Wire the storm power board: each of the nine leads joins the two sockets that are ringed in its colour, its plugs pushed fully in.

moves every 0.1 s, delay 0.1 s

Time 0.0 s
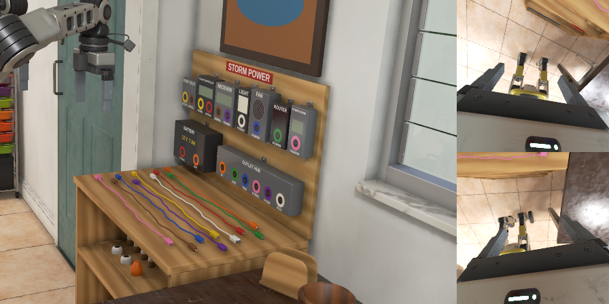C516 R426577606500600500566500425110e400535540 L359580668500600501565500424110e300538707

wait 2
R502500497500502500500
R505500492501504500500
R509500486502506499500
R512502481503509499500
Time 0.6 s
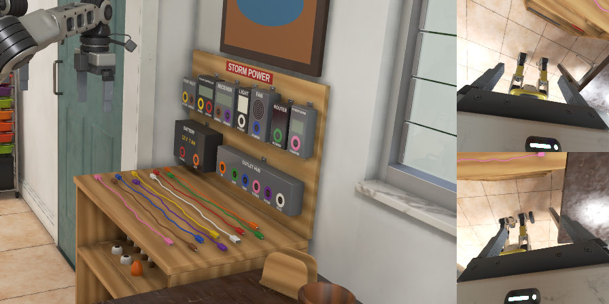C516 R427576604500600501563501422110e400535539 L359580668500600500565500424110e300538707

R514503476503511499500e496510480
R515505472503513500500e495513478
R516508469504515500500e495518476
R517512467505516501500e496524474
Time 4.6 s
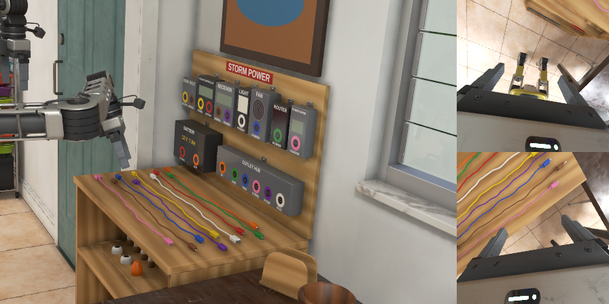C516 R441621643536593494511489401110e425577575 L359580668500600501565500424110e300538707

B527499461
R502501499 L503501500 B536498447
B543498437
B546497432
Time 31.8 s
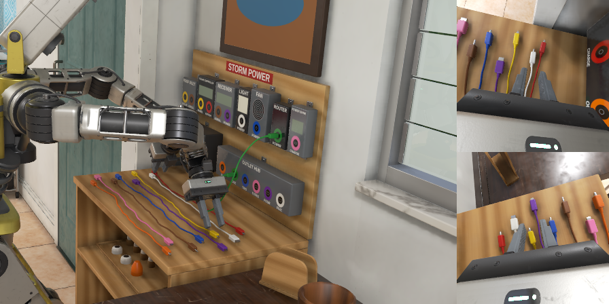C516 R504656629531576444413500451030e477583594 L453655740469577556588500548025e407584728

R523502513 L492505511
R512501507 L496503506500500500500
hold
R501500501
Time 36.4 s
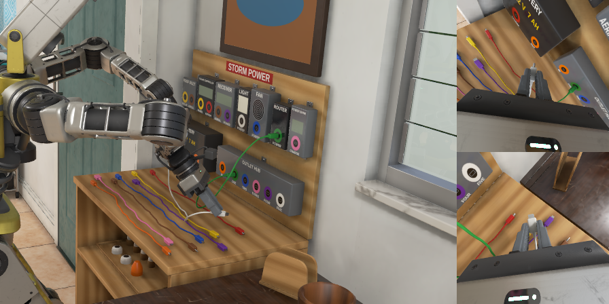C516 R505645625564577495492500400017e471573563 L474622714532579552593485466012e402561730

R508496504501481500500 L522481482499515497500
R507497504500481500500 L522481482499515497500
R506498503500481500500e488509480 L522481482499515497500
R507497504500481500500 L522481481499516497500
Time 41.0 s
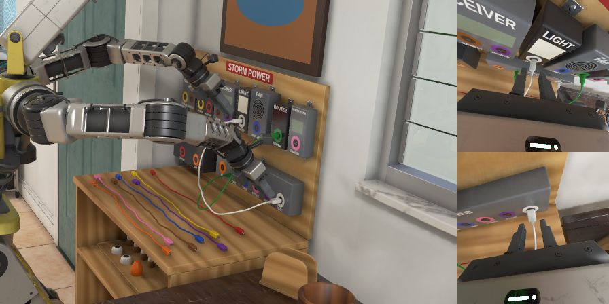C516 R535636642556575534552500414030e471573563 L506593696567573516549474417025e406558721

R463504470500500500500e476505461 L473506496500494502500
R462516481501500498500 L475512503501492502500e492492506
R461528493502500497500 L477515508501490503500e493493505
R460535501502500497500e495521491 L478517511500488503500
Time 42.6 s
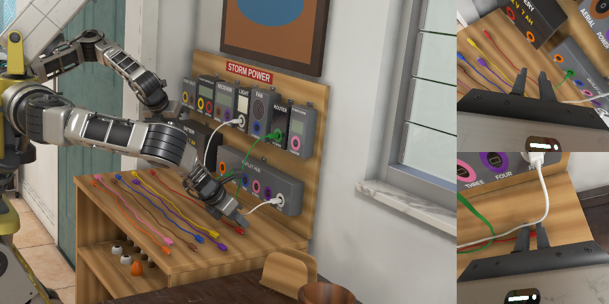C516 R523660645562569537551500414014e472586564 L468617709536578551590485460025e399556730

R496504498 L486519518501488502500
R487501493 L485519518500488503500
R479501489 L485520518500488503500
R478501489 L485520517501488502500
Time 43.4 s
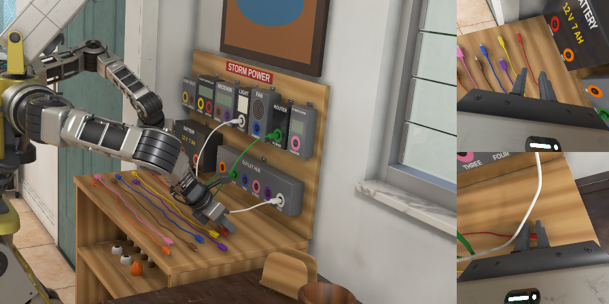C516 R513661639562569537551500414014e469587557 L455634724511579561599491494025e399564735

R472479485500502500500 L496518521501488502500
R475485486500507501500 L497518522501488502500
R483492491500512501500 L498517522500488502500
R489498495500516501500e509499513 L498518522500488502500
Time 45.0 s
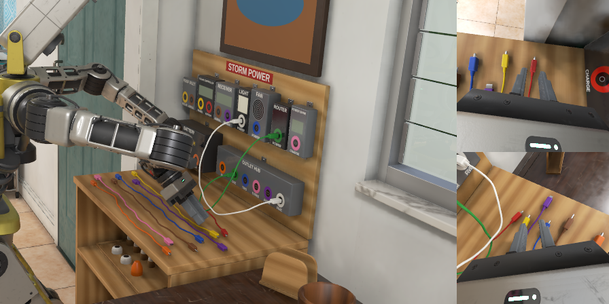C516 R495653630566573482472502404025e475590573 L449658753475577559592500539025e400582737

hold
R497501500500508500500
R494501499501516501500
R492501499501519501500e504502521
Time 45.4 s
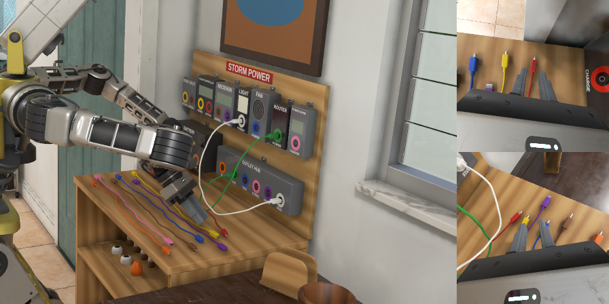C516 R494653629565573479467502406025e475590574 L449657753475577559592499539025e400582737

R492501498500519501500e505493523
R492501498500519501500e505487522
R492501498500520501500e504487520
R491501498501520502500e503486519
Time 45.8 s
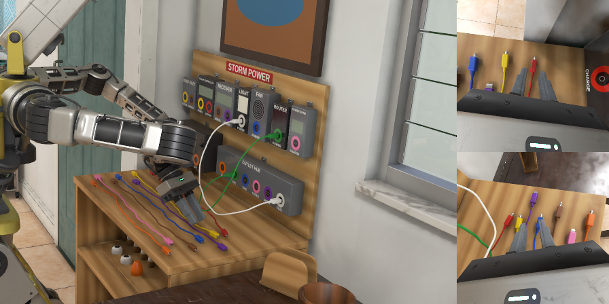C516 R491654629556574463442502418025e477588583 L449658753475577559592500539025e400582737

R491501499501519502500e502485519 Le501499499
R492501499500519501500e501487518 Le500497499
R492500499500519501500e500493516
R491502500501519501500e500497511
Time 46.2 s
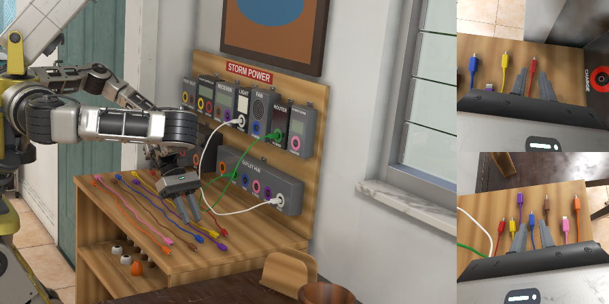C516 R487654628541575449421501439025e478582591 L449657753475577559592499539025e401582737

R494501502501518501500e500495511 Le499499500
R506502507500514501500e500498513
R521503514500509501500e499503517
R535505521e498504522
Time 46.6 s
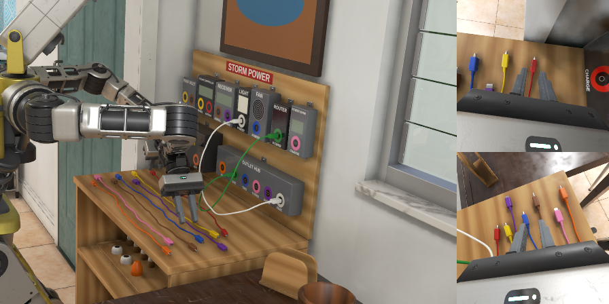C516 R486655629526576441408501461025e477581597 L449657753475577559592500539025e401582736

R543506524500501500500
R541503523
R534503519
R522502512
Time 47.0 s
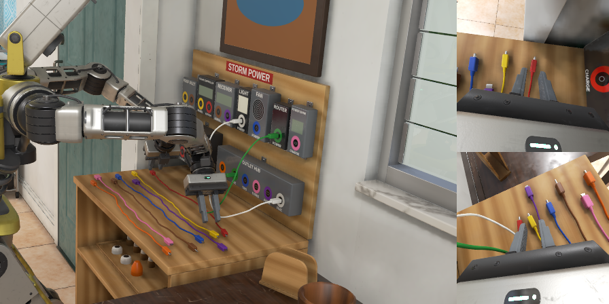C516 R502657639522576439406500465025e476584608 L449657753475577559592499539025e400582737

R511501506
R504501502
hold
hold
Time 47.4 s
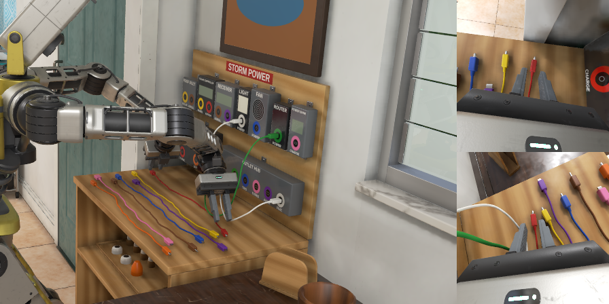C516 R508657642523576440407500464025e474586613 L449657753475577559592499539025e400582737

hold
R500506499501502500500 L499505502500500501500
R500512498501504500500 L499511505
R500515496500504500500 L498514507
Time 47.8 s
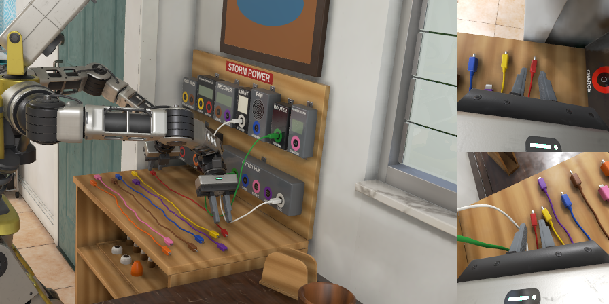C516 R508659642522577440406500466025e474587612 L449659754474577559592500539025e401583736

R501514494500503500500 L497513509
R502510491500502500500 L496509511500499500500
R503506490 L496505510
R502503493 L497503506
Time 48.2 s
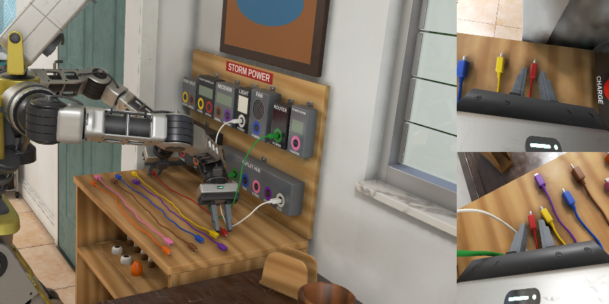C516 R508664639519577439405500470025e474590612 L447663758474577559592501540025e400586737

hold
hold
R501502497500500500475 L499501501500500501475
hold
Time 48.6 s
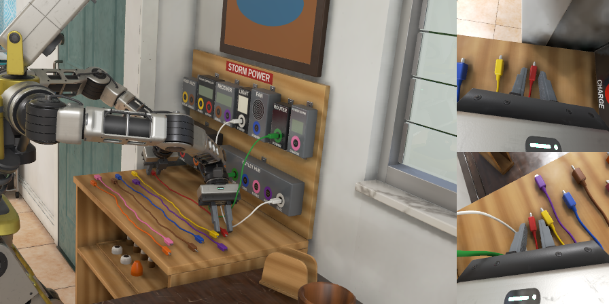C516 R509664638519577439405500470025e475590611 L447664758474577559592500540025e400586738

hold
hold
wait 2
R501497500 L500497500
R500492500 L500491499
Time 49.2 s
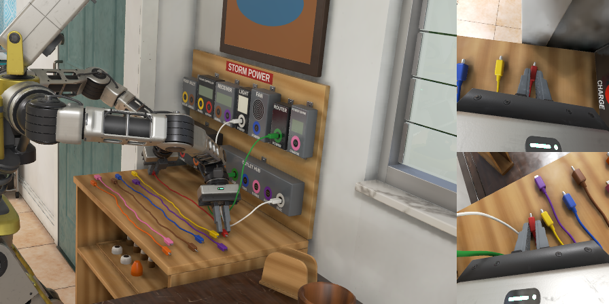C516 R509664638519577439405500470012e475590611 L447664758474576559592501540012e400586738

R498485500 L499483498
R494480499 L494479495
R482483492 L480483487
R469488484 L468489480
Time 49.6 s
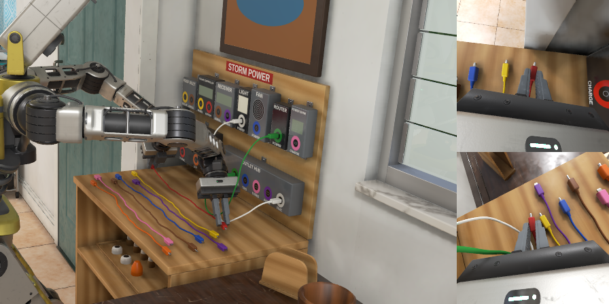C516 R507658637520577439405501470012e475586609 L445657757474576559592501540012e398582739

R459492478 L467493481500503500500
R456493476 L475494486500506500500
R457493480500499501500 L489496493500509500500
R461491488501496501500 L502497499500512501500
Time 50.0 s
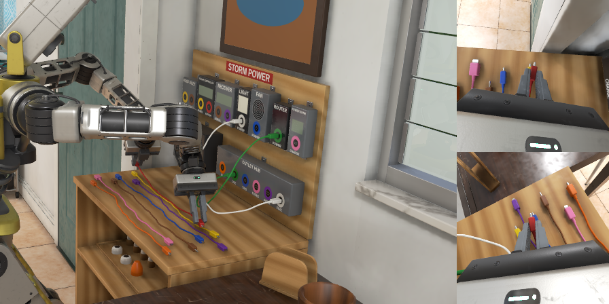C516 R490654628520577440405501469012e477582597 L433654749478576561594500534012e391576745

R470487506502491499500e499486501 L508497503500514501500
R479483522504487498500e498477515 L509497504500515500500e496491502
R483481531505484498500e497477521 L509497503499515499500
R484480534505483498500 L509497503500515500500
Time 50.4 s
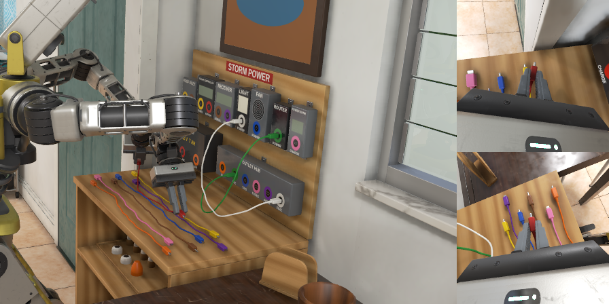C516 R478648632530579447411504455012e477576595 L436652751491576564599501514012e389573746

R485480534505482498500 L509497502500514500500e492502506
R486480535506482498500 L509496502500514500500e487505510
R488480536506482498500 L509497502500515500500
R492480538506482498500 L509497502500515500500
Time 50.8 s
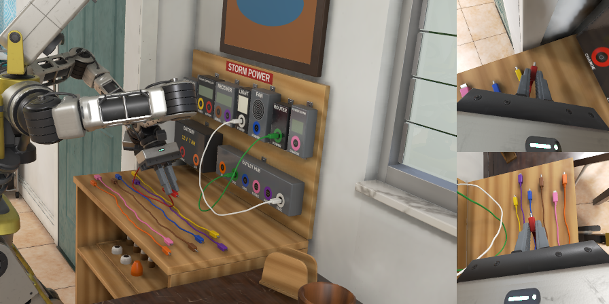C516 R472639646545582464426511434012e475569604 L440651751504576564600501492012e385573749

R496481539506483498500 L509497503500514499500
R499481540506483498500 L508497502500514499500
R500481541506482498500 L508497502500515500500
R499481541505482498500 L508496501499515500500
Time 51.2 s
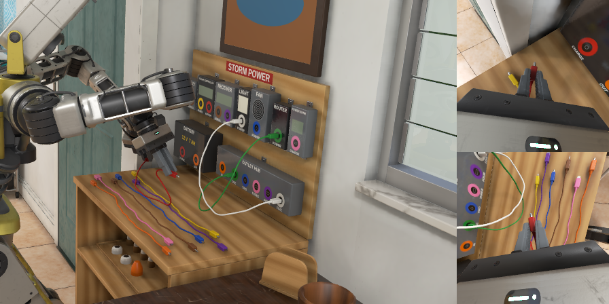C516 R470631663554583484446519418012e473564610 L444649752519576562596500471012e381571751

R499480541506482498500 L509496502499514500500e487501507
R499480541506482497500 L509497502500514500500e486506508
R499481540506483497500 L508497501500515500500e487505507
R499480541506483498500 L508497501500515500500
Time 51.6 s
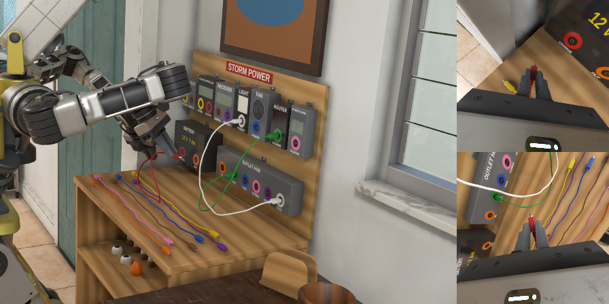C516 R469623680558581505470528409012e470561615 L447648753531577556587500451012e376572754

R500480541506482498500e498500506 L508496501500514499500
R503482540506482498500 L508497501500514499500
R506483540506482498500 L508496501500514500500
R508483541506482497500 L508496501500515500500
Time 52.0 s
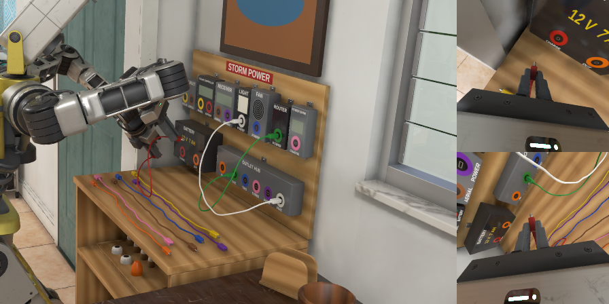C516 R469614698556578527494536407012e469560618 L451647754543576548575500434012e370571756

R509484541506482497500 L508497500499515500500e489503504
R509483541506482498500 L508497501500514500500e488507505
R509483540506483498500 L510497502500513500500e490505504
R508483540506483498500 L512497504500511499500
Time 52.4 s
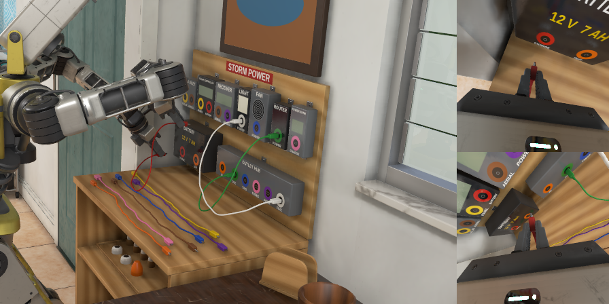C516 R472607716549574547520543412012e468561620 L454645754552577538559500419012e365572757

R509484540506483498500 L514498506500507499500
R511485538506484498500 L514499507500503500500
R514489531504488498500 L511500506
R516494522502493499500 L506500503
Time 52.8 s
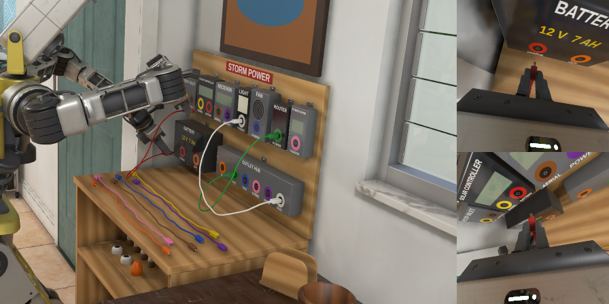C516 R476600732537568563541549423012e467564625 L460644757555576533551500414012e366573757

R513497513 L502500501
R508499506501499500500
hold
L500500500
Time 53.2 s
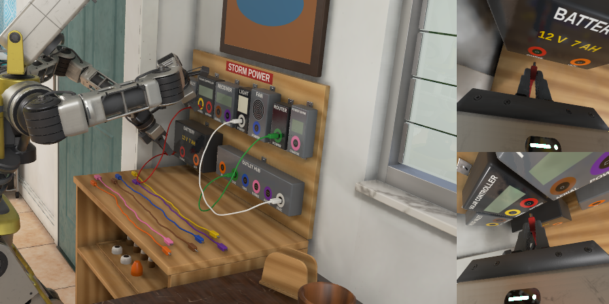C516 R480599737535567566545550426012e465566629 L461644757555576533551500414012e367573757

hold
hold
R500500500
hold
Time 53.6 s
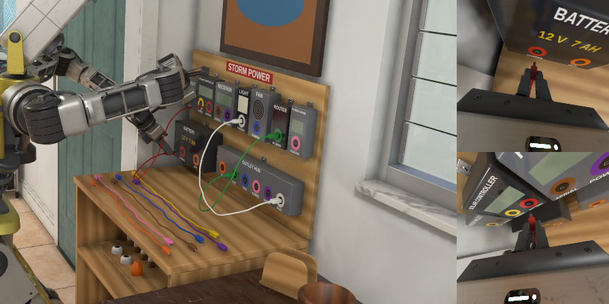C516 R481599737535567566544550426012e465566629 L461644757555576533552500414012e367573757

hold
hold
hold
hold
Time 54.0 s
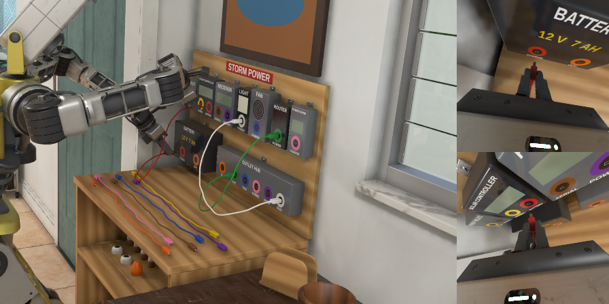C516 R481599737535567566544550426012e465566629 L461644757555576533552500414012e367573757

hold
R501500501 L501500500
R504501503 L504500502
R508502505 L509499505500501500500
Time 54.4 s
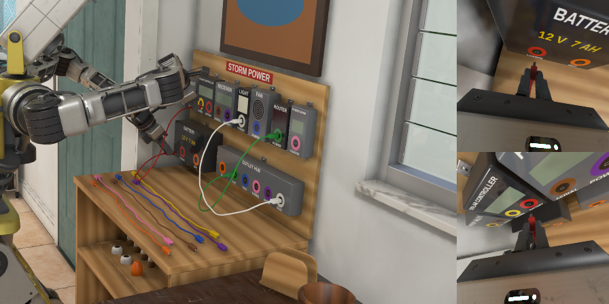C516 R481599737535567566544550426012e465566629 L461644758555576533552500414012e367573757

R510502506 L511499506
R510501507 L511499506
R510500506 L510500506
R509500505 L510500506500500499500
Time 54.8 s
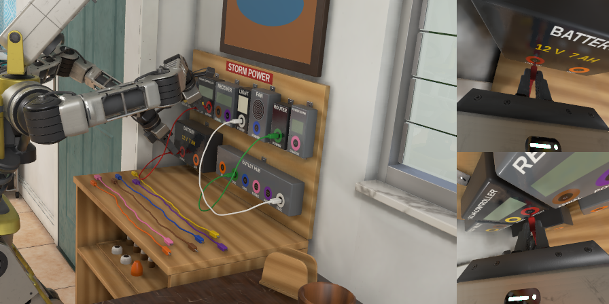C516 R485600740535567566544550426012e464568631 L466644760555576533551500414012e370573756

R510500505500500499500 L510500505
R512500506 L511499506501500499500
R513500507501501499500 L513500507
R513500507 L513500507501500498500
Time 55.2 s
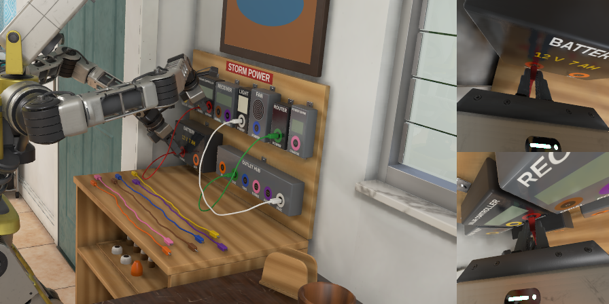C516 R487600742535567565545549425012e462569634 L468644761555577533551500414012e372574755

L512500507
hold
hold
R509500505 L510500505
R507500504502501498513 L507500504501500498513
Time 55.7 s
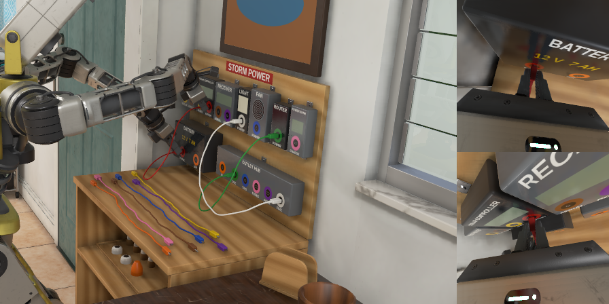C516 R487600742535568565544549425012e462569635 L468644761555577533551500414012e373574755

R505500502 L505500502
R498503499 L501500500
R494497495 L493497496
R493492492 L491491496500500499500
